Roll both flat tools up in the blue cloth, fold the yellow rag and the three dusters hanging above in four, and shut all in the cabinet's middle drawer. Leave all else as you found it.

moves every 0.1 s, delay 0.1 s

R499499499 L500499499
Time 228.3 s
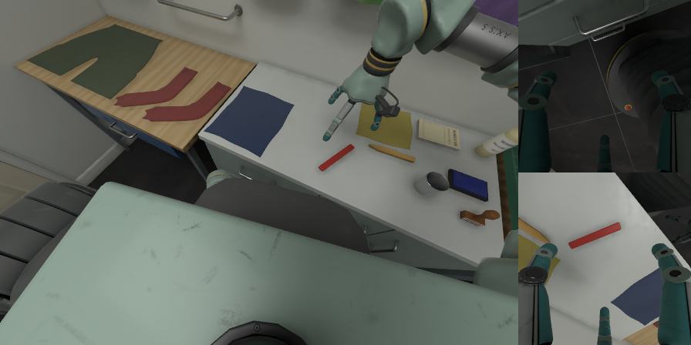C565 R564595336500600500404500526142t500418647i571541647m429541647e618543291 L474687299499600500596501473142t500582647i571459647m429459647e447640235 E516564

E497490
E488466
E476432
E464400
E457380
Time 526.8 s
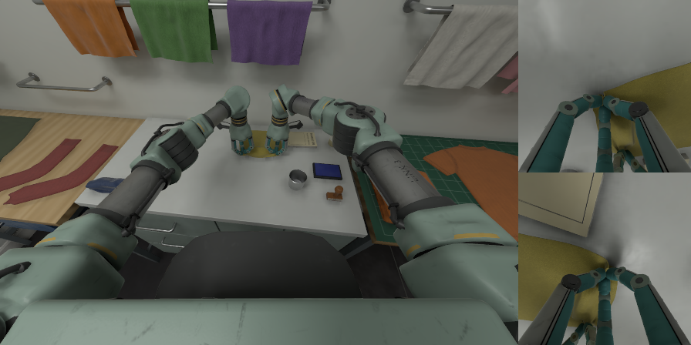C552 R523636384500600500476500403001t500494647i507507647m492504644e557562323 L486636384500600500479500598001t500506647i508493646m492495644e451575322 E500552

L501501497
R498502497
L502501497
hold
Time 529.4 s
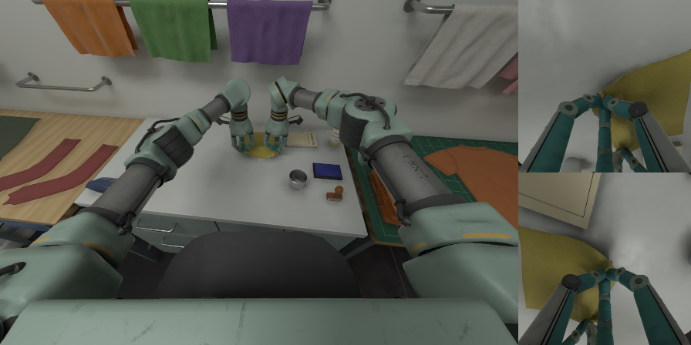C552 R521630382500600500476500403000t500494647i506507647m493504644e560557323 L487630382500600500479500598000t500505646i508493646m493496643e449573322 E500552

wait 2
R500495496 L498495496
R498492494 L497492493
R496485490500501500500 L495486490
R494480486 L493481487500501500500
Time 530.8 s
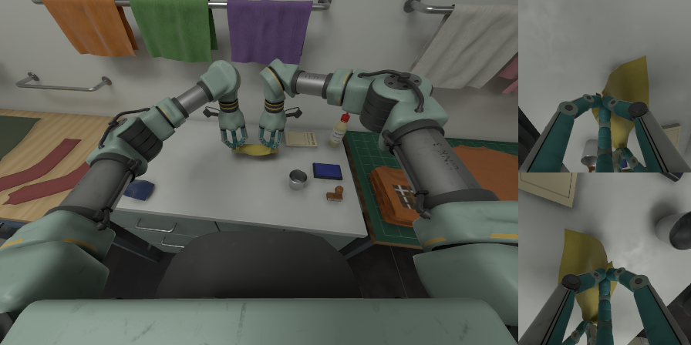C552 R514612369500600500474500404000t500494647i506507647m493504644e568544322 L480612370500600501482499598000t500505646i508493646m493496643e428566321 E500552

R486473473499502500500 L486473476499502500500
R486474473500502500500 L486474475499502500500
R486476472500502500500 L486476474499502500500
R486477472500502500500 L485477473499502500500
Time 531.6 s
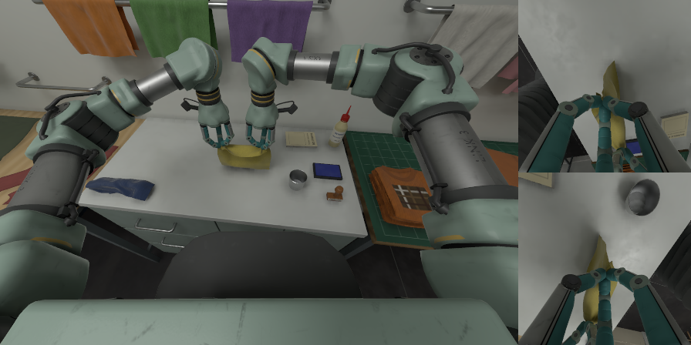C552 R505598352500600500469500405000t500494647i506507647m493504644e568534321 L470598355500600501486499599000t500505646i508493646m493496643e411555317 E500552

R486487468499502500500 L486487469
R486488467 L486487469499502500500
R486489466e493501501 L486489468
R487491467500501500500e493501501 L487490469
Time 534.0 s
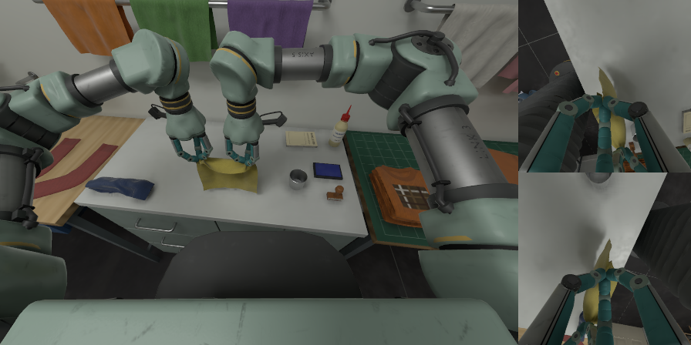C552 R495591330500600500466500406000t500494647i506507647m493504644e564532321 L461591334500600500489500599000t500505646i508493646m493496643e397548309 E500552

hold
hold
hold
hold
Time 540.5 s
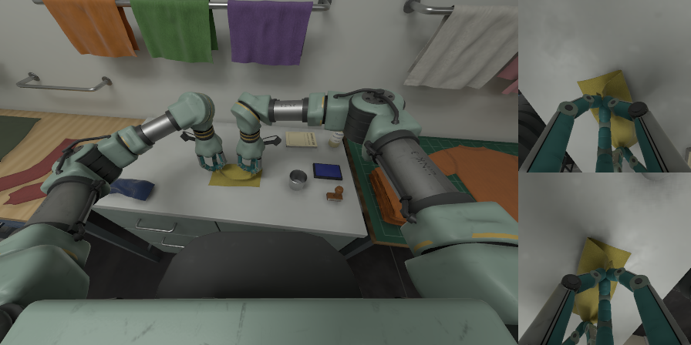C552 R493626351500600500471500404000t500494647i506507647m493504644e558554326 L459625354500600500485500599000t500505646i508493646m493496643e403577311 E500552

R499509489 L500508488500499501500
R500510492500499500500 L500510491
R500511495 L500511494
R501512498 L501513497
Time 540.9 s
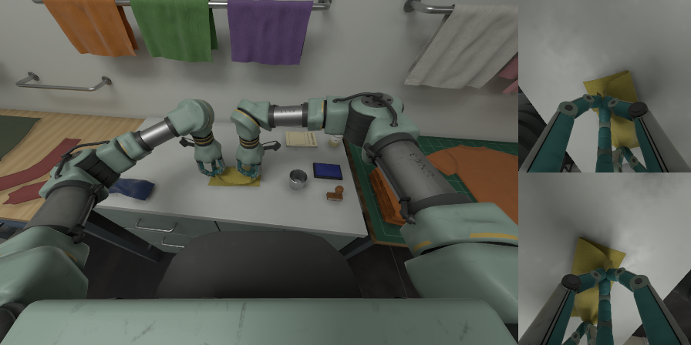C552 R496629346500600500471500404000t500494647i506507647m493504644e562556323 L462628349500600500484500599000t500505646i508493646m493496643e405580309 E500552

R501512501 L501512500
R501510502 L501511502
R501507502 L501507502
R501505501 L501505502
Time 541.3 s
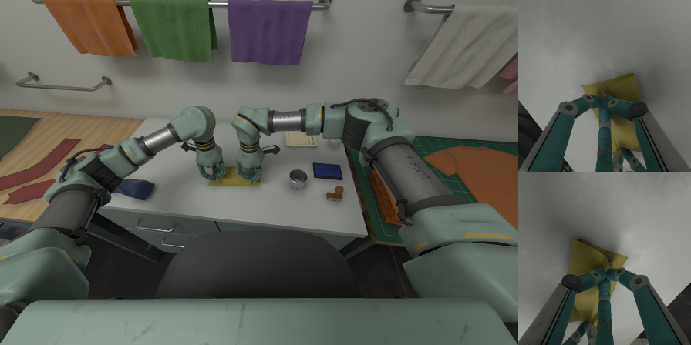C552 R496633347500600500471500404000t500494647i506507647m493504644e561559323 L462633349500600500484500599000t500505646i508493646m493496643e406584308 E500552

hold
hold
hold
hold
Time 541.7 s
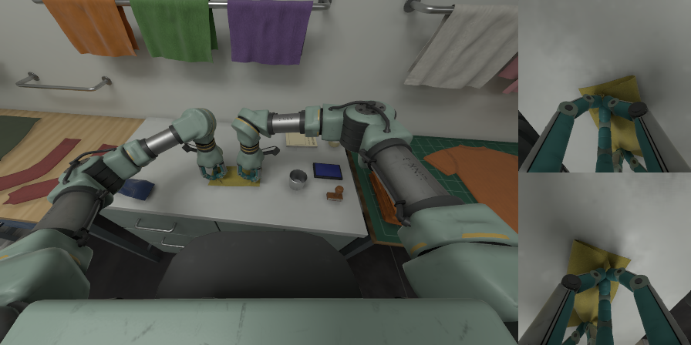C552 R496635347500600500471500404000t500494647i506507647m493504644e561560323 L462635350500600500484500599000t500505646i508493646m493496643e406584308 E500552

hold
L501499498
R501500497 L501499497
L501500496
R501500496 L500500496
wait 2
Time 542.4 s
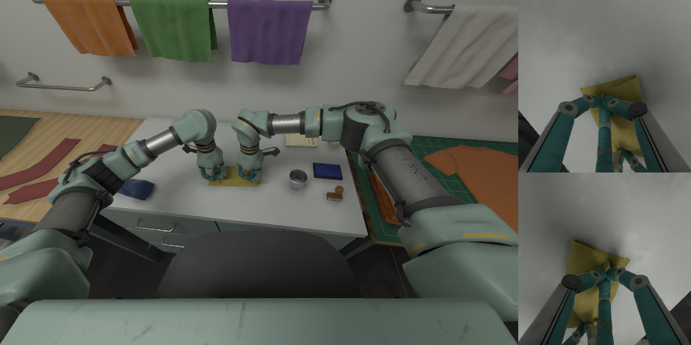C552 R496635346500600500471500404000t500494647i506507647m493504644e561560323 L462635349500600500484500599000t500505646i508493646m493496643e406585307 E500552

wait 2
R501499498t500515491i482487487m512493492 Lt500487492i483512488m510505493
R502499498t500501496i495494494m502499498 L500498498t500500497i495506495m500500499
Rt500486499i510503499m490506502 Lt500515499i509497499m489493502
R503499498t500482500i515506500m486509503 L499498498t500519501i514494501m485491504
Rt500482501i517508501m486509503 L499499499t500518501i515492501m486491504
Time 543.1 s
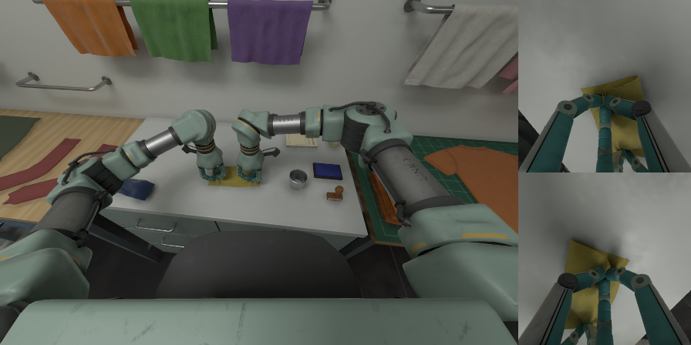C552 R497635346500600500471500404010t500486646i510507645m489506644e562560323 L462635348500600500484500599011t500514645i511493645m488494644e405585307 E500552

R503499498t500492501i509505501m492504502 L498499499t500508501i508496501m493496502
Rt500498500 Lt500502500
Rm499500500 Lt500499500
R502498499
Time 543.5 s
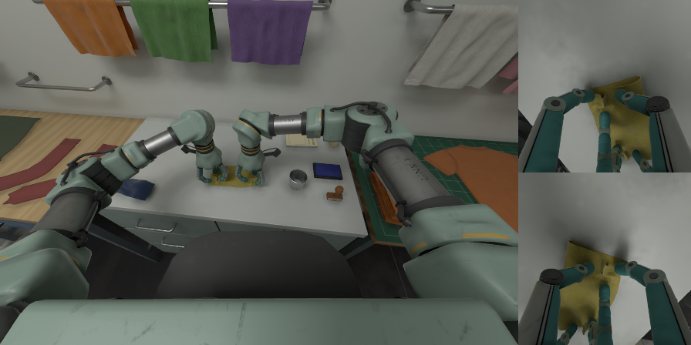C552 R497635346500600500471500404035t500475647i522513646m478512647e562560323 L461635348500600500484500599034t500526647i522488646m478488647e405585307 E500552

hold
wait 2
R501493499 L500495499
R502487499 L500491499
R503479499 L500485499
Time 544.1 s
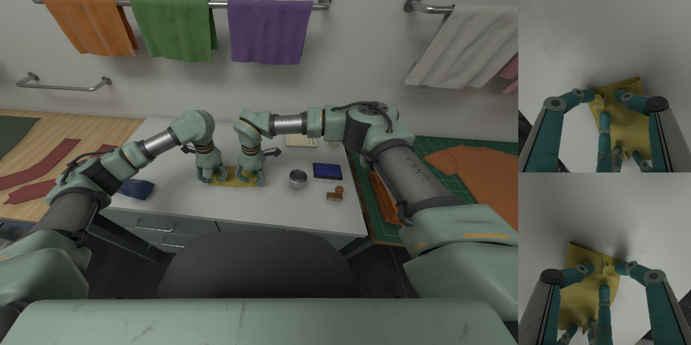C552 R497634346500600500471500404035t500475646i522513646m478512646e562559323 L461635348500600500484500599034t500525647i522488646m478488647e405584307 E500552

R503475498500502500500 L499480498
R502477499500508500500 L498477499501501500500
R499481499500514500500 L495475499
R496486500500519500500 L492476500502502500500
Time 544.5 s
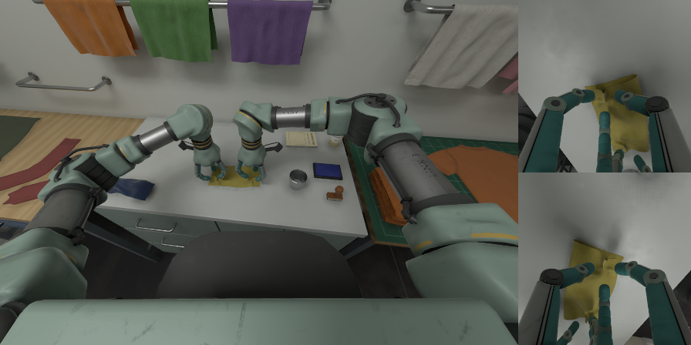C552 R498628346500600500467500406035t500475646i522513646m478512646e563555323 L460629348500600500484500599034t500525647i522488646m478488647e403579308 E500552

R493489502500521500500 L487476501503503500500
R490491502500522500500i500499500 L482478501503504500500
R489492503500522500500 L478479502503504500500
R487494503500522500500 L475480502503504500500
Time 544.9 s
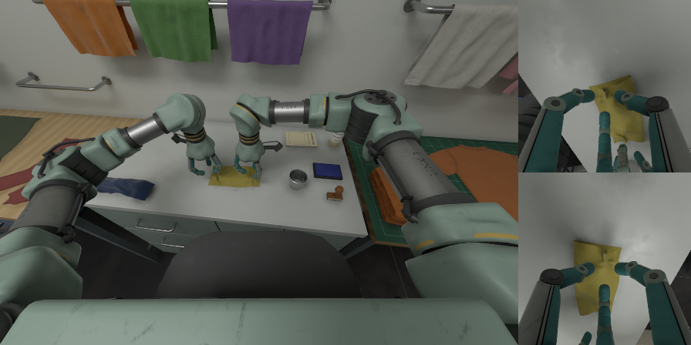C552 R496624347500600500446500416035t500475646i522513646m478512646e561554323 L456622349500600503488497599034t500525647i522488646m478488647e398575306 E500552

R487495503500522500500 L474481503503504499500e484496489
R488496502500522500500 L473481503504504499500e485497489
R488497501501522501500 L473481503504504500500
R489498501501521501500 L474481503504504500500
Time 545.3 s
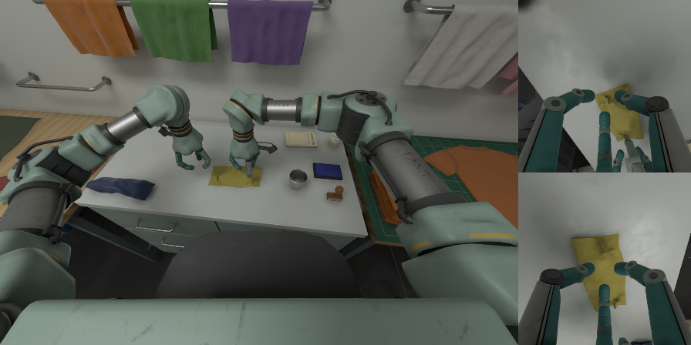C553 R488625348500600500430500429035t500475646i522512646m478512646e553556324 L444618350501600506491494599034t500525647i522488646m478488647e391575303 E500552

R490499501500521500500 L477480503504504500500
R490500501500522500500 L478479503505503500500
R490500501500522500500 L478479503505503500500
R489501501500522500500 L478479503506503500500
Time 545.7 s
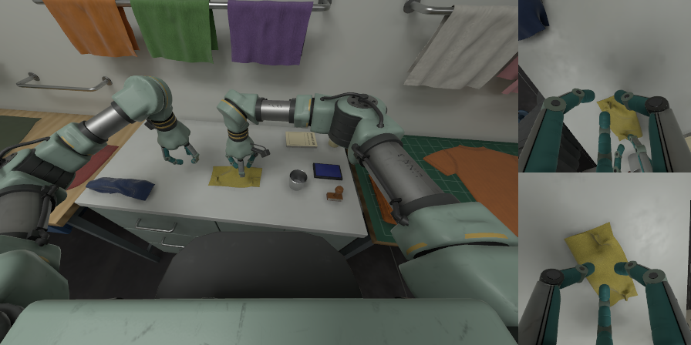C553 R484625349500600500413500450035t500475646i522512646m478512646e549558324 L435612352502599511495489599034t500525647i522488646m478488647e384572298 E500552

R489501501500522500500 L479479503506503500500
R490502501500522500500 L479478504506503500500
R490502501500522500500 L479478504506502501500
R490503501500521500500 L480479504506502500500
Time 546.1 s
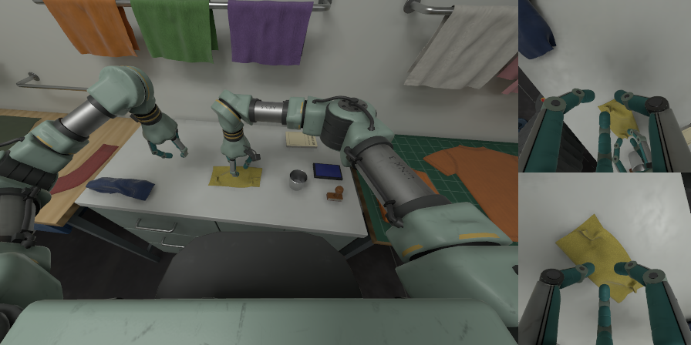C553 R480626350500600500404500473035t500475646i522512646m478512646e545560324 L428605353502598518498482598034t500525647i522488646m478488647e380570294 E500552

R490504501501520500500 L481480503505502500500
R491504500501518500500 L483482503505502500500
R492504500501515500500 L485484503504502500500
R495503500500512501500 L489487502504502500500
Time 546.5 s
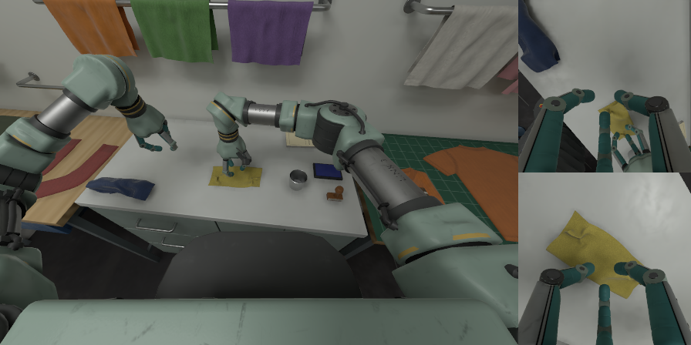C553 R477627350500600500400500493035t500475646i522512646m478512646e542562323 L422600355503597522500478597034t500525647i522488646m478488647e378568292 E500552

R496502499500508501500 L493490501
R499500499500505501500
R500499499
hold
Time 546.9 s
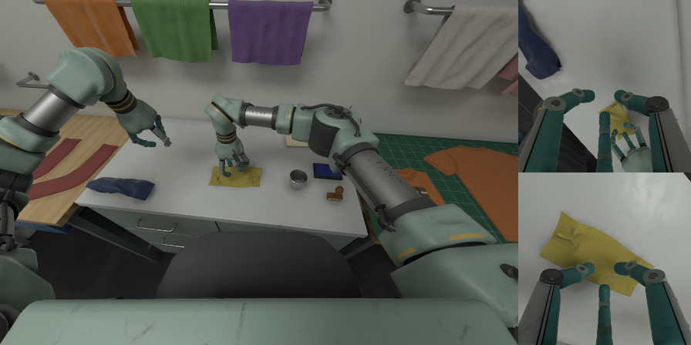C553 R475628350500600500400500505035t500475646i522512646m478512646e540563323 L419597356503597526502474597034t500525647i522488646m478488647e376567290 E500552

hold
R501502499
R501506499
R500510498
R500511498
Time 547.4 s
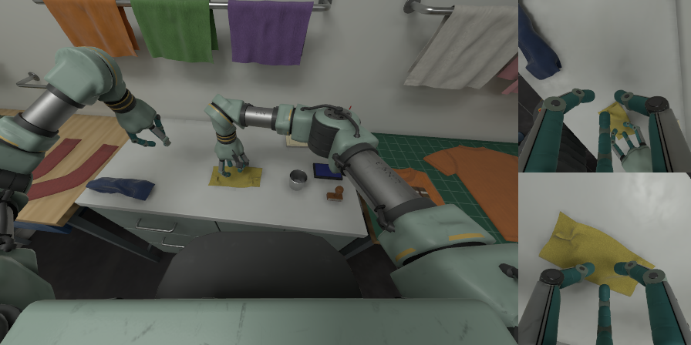C553 R475630351500600500400500505035t500475646i522512646m478512646e540565323 L419597356503597526502474597034t500525647i522488646m478488647e376567290 E500552

R500512498
R501513499
R501513499
R501513499
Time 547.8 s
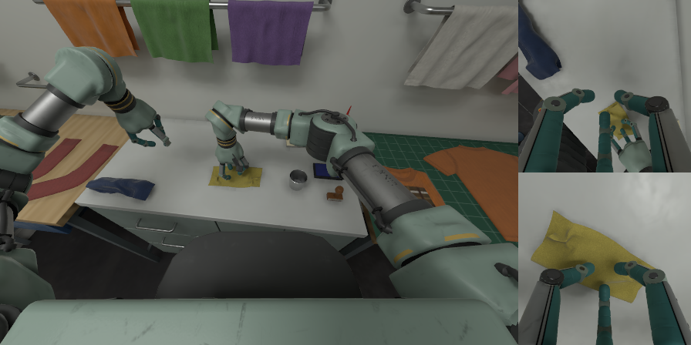C553 R475634350500600500400500505035t500475646i522512646m478512646e539568322 L419597356503597526502474597034t500525647i522488646m478488647e376567290 E500552

R500511499
R500509499
R500505499
hold
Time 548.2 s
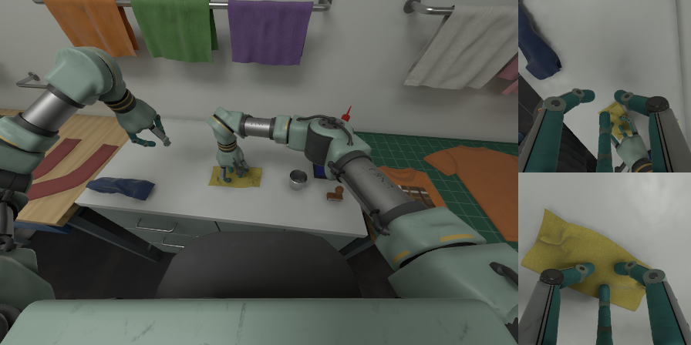C553 R474638351500600500400500505035t500475646i522512646m478512646e539570322 L419597356503597526502474597034t500525647i522488646m478488647e376567290 E500552

Ri500501500
hold
Rm500501501
Ri500501501
Rt500504500i497498500m504498500
hold
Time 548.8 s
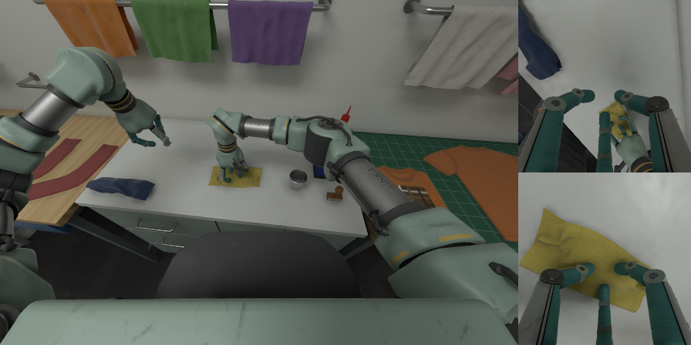C552 R476634353500600500400500505034t500475646i521512646m479512646e540566324 L420593358503597526502474597034t500525647i522488646m478488647e377564293 E500552

Rt500504500i496498500m504498500
Rt500504500i497498500m504498500
Rt500504501i497498501
Rt500504501i497498501m504498501
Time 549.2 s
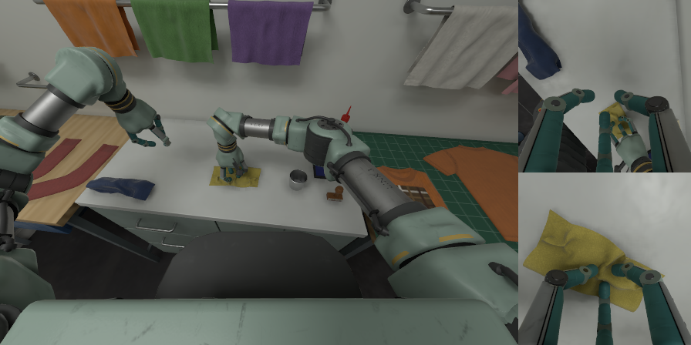C552 R475634353500600500400500505021t500482646i517509646m484509646e540566324 L420593358503597526502474597034t500525647i522488646m478488647e377564293 E500552

Rt500504500i496498500
Rt500505500i496498500m504498500
Rt500505500i496498500m505497500
Rt500504500i496498500
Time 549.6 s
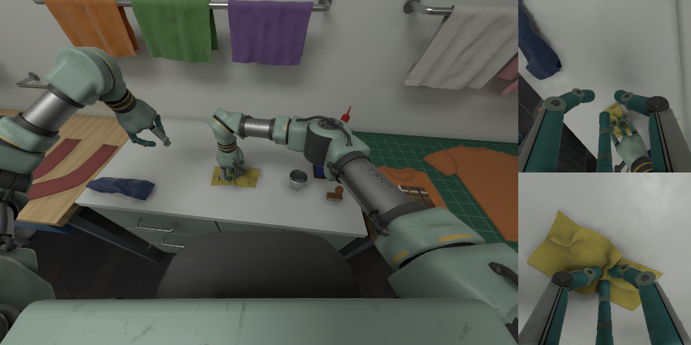C552 R475634353500600500400500505011t500488646i512507646m488507646e540566324 L420593358503597526502474597034t500525647i522488646m478488647e377564293 E500552

Rt500504500i496498500m504498500
Rt500505500i496498500m504498500
Rt500505500i495497500m505497500
Rt500501499m501499499
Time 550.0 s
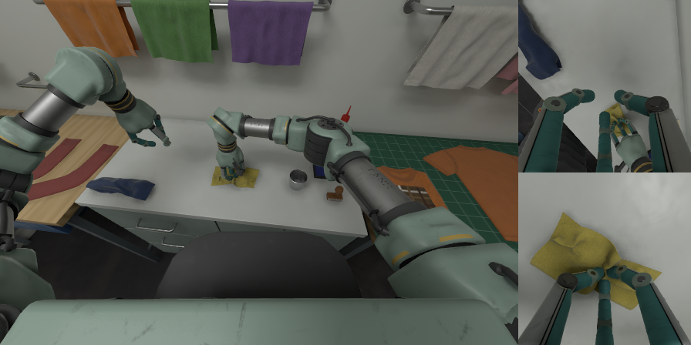C552 R475634353499600500400499505006t500491648i510506648m491506648e540566324 L420593358503597526502474597034t500525647i522488646m478488647e377564293 E500552

Rt500504498i496498498m504498498
Rt500508496i492495495m509495495
Rt500511495i488493493m512493493
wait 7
Rt500514493i483490490m516489490
Rt500518490i479488485m520487486
R502498499i478487485m521486485
R502494499
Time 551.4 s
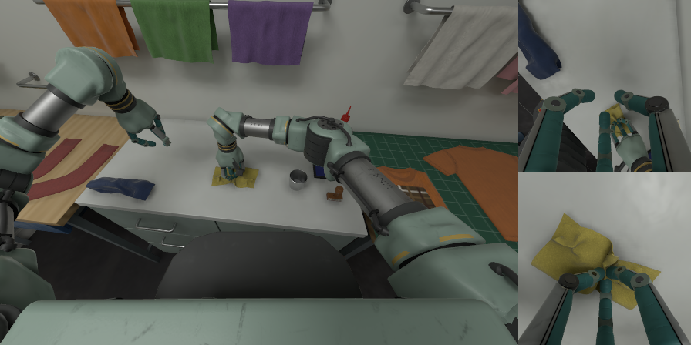C552 R475634353499600500400499505003t500492647i509505647m493506647e540566324 L420593358503597526502474597034t500525647i522488646m478488647e377564293 E500552

R502491499
R501487498
R501485498
R501485498
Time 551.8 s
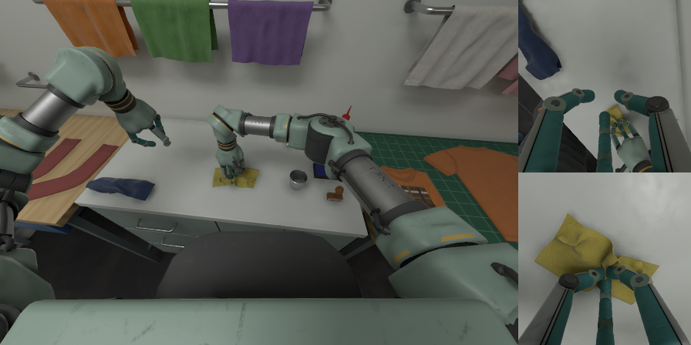C553 R474635350500600500400500505002t500492647i509505647m493506647e539568322 L419597356503597526502474597034t500525647i522488646m478488647e376567290 E500552

R501487499
R501488499
hold
hold
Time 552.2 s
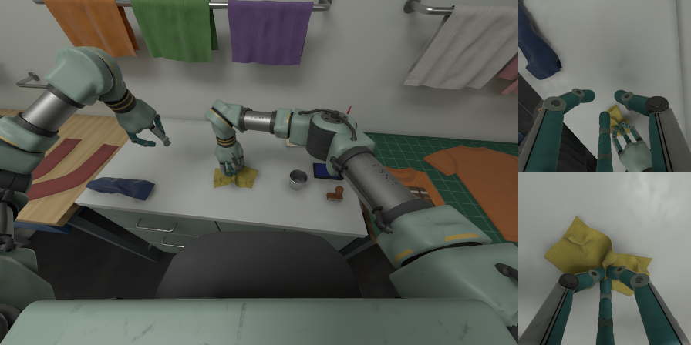C553 R474631351500600500400500505002t500492647i509505647m493506647e539565322 L419597356503597526502474597034t500525647i522488646m478488647e376567290 E500552

hold
hold
R501494499
R501488498
R501480498
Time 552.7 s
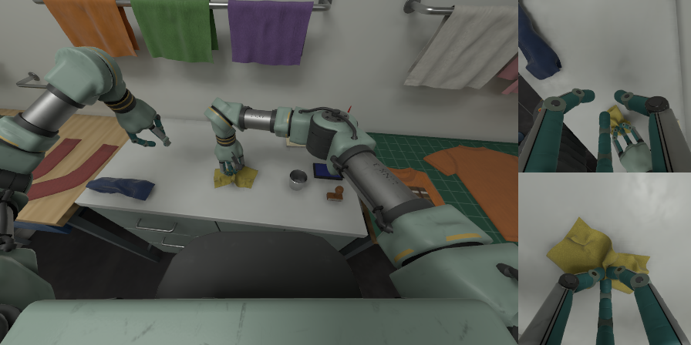C553 R474630351500600500400500505002t500492647i509505647m493506647e539564322 L419597356503597526502474597034t500525647i522488646m478488647e376567290 E500552

R501474497
R501471496
R501471494
R501474493
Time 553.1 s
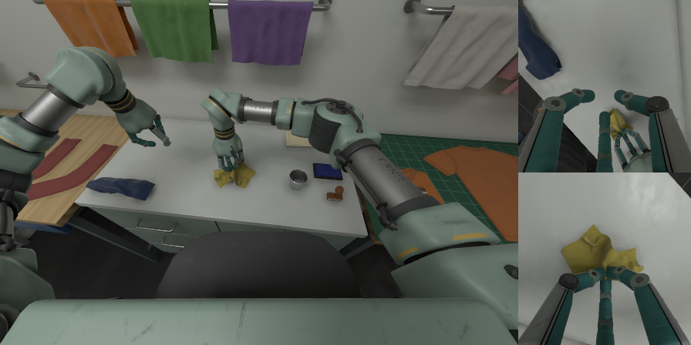C553 R474623350500600500400500505002t500492647i509505647m493506647e540561323 L419597356503597526502474597034t500525647i522488646m478488647e376567290 E500552

R501477492
R500479490500501500500
R500481486500502500500e501494500
R500483482
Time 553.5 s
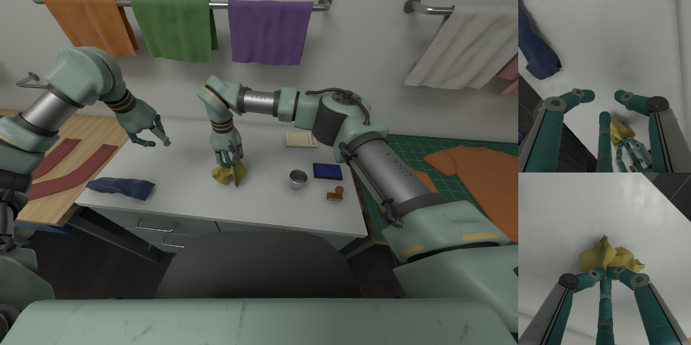C553 R474616348500600500400500505002t500492647i509505647m493506647e541556323 L419597356503597526502474597034t500525647i522488646m478488647e376567290 E500552

R501484478500503500500
R501485474
R501487471500503500500
R501489469
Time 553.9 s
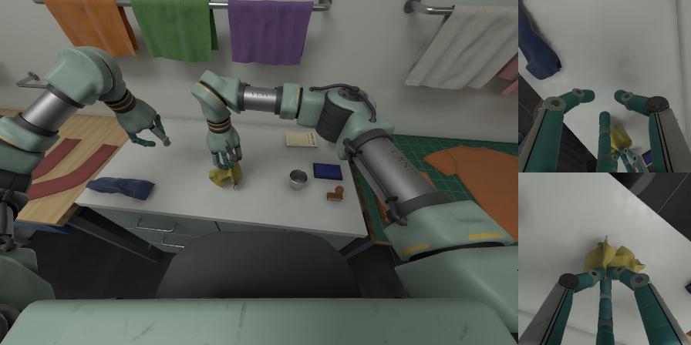C553 R474611341500600500400500508002t500492647i509505647m493506647e543554324 L419597356503597526502474597034t500525647i522488646m478488647e376567290 E500552

R501491469500502500500
R501494474
R501496480499502500500
R501498487499501500500
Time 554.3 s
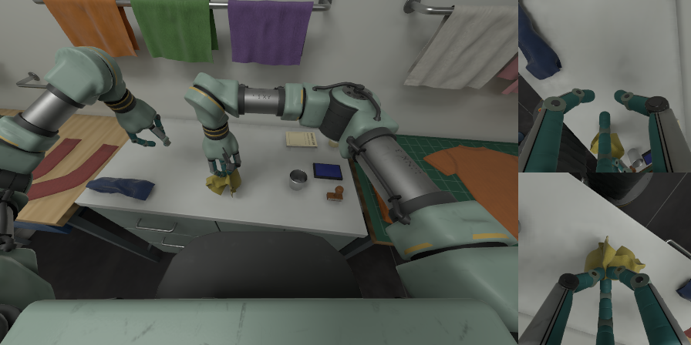C552 R475605333500600500401500511002t500492647i509505647m493506647e545549326 L420593358503597526502474597034t500525647i522488646m478488647e377564293 E500552

R501498493
hold
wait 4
R502500499
R503502498
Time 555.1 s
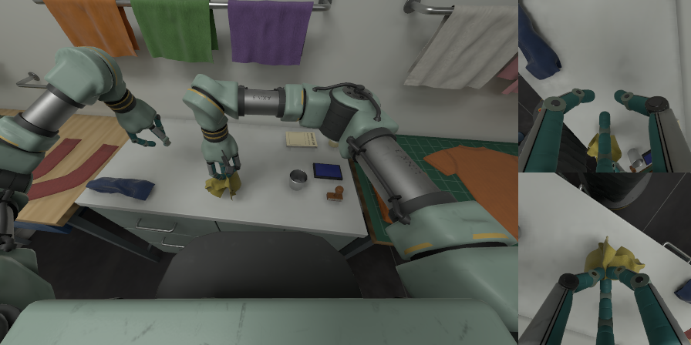C553 R474608330500600500401500511002t500492647i509505647m493506647e544553324 L419597356503597526502474597034t500525647i522488646m478488647e376567290 E500552

R504505498501500502500
R506508497501500503500
R507511497501500504500
R509512496501500504500
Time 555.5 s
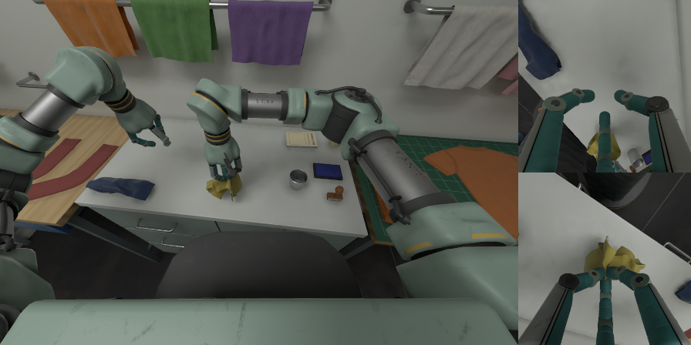C552 R476607332497600500401497511002t500492647i509505647m493506647e548552326 L420593358503597526502474597034t500525647i522488646m478488647e377564293 E500552

R510514496500500505500
R511514496500500505500
R512514496500500505500
R513513496501500505500
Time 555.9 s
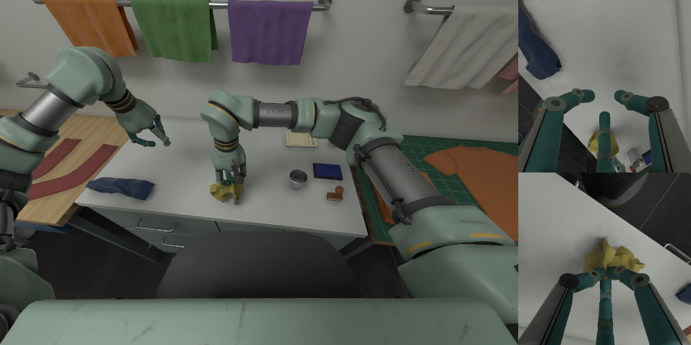C553 R478616328492600501401492511002t500492647i509505647m493506647e553561324 L419597356503597526502474597034t500525647i522488646m478488647e376567290 E500552

R514513495501500506500
R515513495501500506500
R515513496501500506500
R516512496501500505500
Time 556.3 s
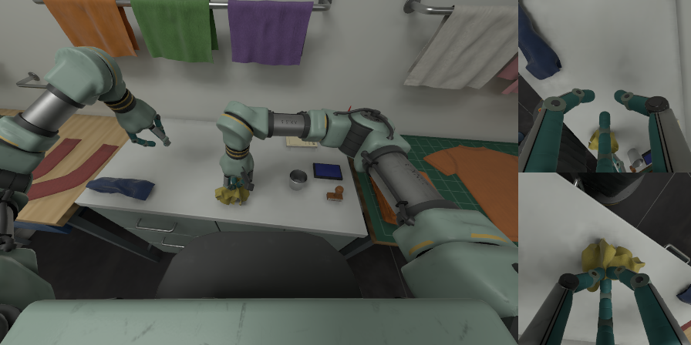C553 R482620327486599502402486511002t500492647i509505647m493506647e560567323 L419597356503597526502474597034t500525647i522488646m478488647e376567290 E500552

R516512496500500505500
R516512496500500505500
R516512496500500505500
R516511496501500505500
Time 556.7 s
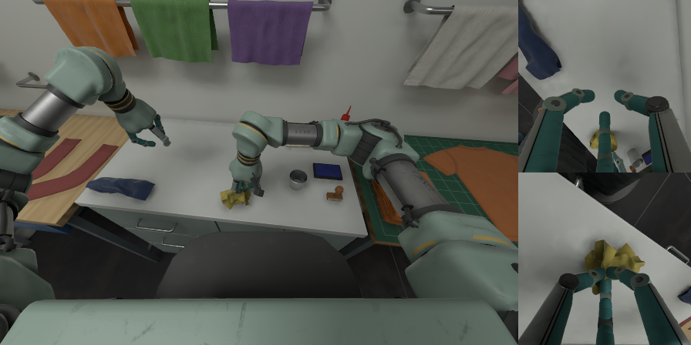C553 R487625326480598502403480511002t500492647i509505647m493506647e568573321 L419597356503597526502474597034t500525647i522488646m478488647e376567290 E500552

R516511496501500505500
R516511496501500505500
R517511496500500504500
R517511496500500504500
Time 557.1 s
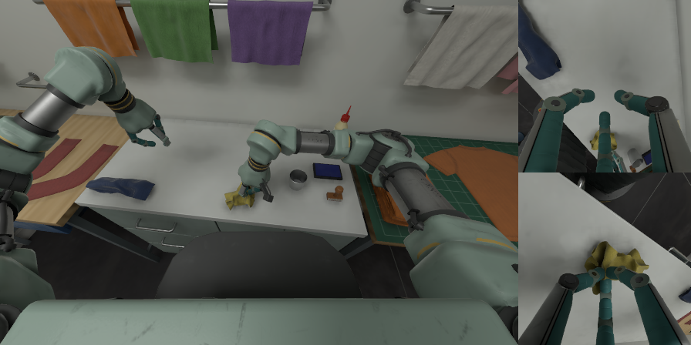C552 R493625328475597503404475511002t500492647i509505647m493506647e577574320 L420593358503597526502474597034t500525647i522488646m478488647e377564293 E500552

R517510496500500504500
R517510496501500504500
R518509497501500504500
R518508497501500504500
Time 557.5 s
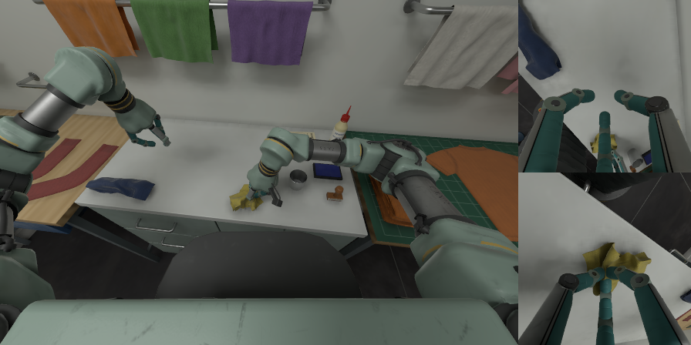C552 R498628327471596503405471511002t500492647i509505647m493506647e584578317 L420593358503597526502474597034t500525647i522488646m478488647e377564293 E500552

R518507497
R518507497500500503500
R517506497
R516505497500500502500
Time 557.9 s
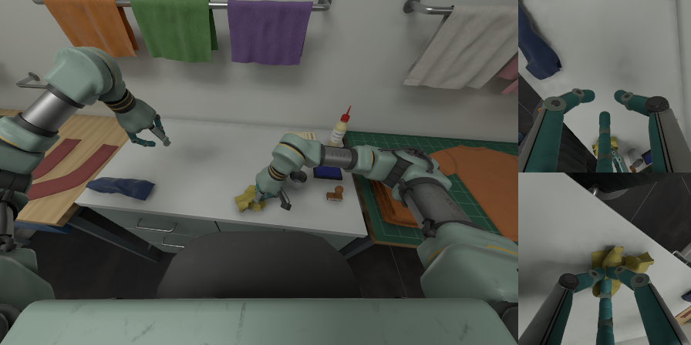C552 R503630323468595503406468510002t500492647i509505647m493506647e591580311 L420592355503597526502474597034t500525647i522488646m478488647e377562289 E500552

R514504498
R512503498
R510502498500500501500
R507501498
